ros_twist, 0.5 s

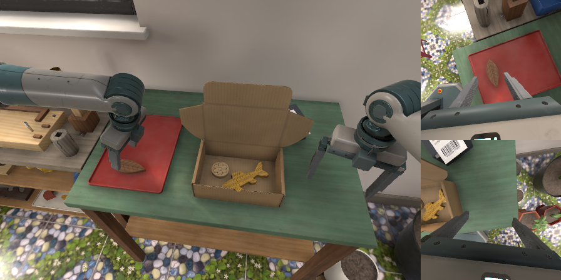R 682 -239 119, 0 0 -100, 0 -100 0, 128. L 545 331 99, -3 34 -94, 100 8 0, 77. Camera 275 -91 665, 57 29 -77, 42 -91 -3

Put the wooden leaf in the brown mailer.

right_twist: {linear: {x: 0.001, y: 0.001, z: 0.000}, angular: {x: 0.00, y: 0.00, z: 0.00}}
right_gripper: {position: 0.128}
left_twist: {linear: {x: 0.003, y: 0.014, z: -0.006}, angular: {x: -0.01, y: 0.00, z: 0.06}}
left_gripper: {position: 0.077}
